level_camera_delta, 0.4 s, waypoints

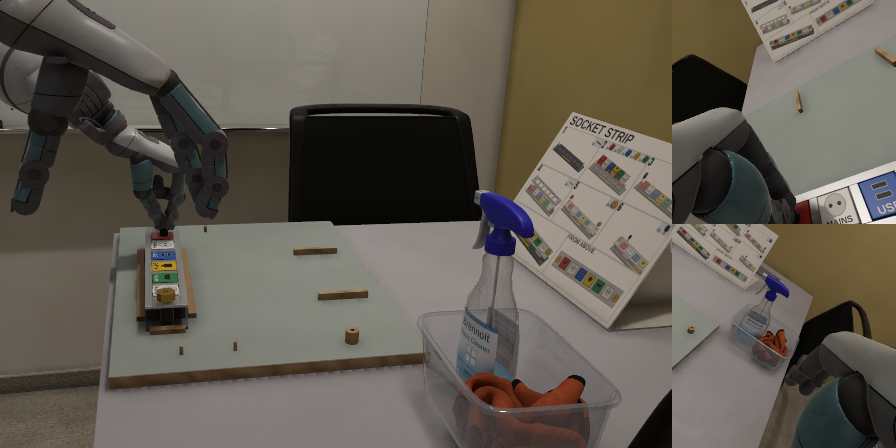R -174 175 598, 0 100 0, 97 0 24, 119, tips 21 -14 152, 30 130 154, 6 130 155. L -276 401 1220, 6 100 3, -89 7 -44, 0, tips 18 -53 152, 25 -64 155, 9 -56 79. Base. Camera 487, 1 31 95, 100 -5 0

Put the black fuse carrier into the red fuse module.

R501500501t500500500i500500500m500500500 L500440500500500500549t502549501i496451500m500501513 B500500500
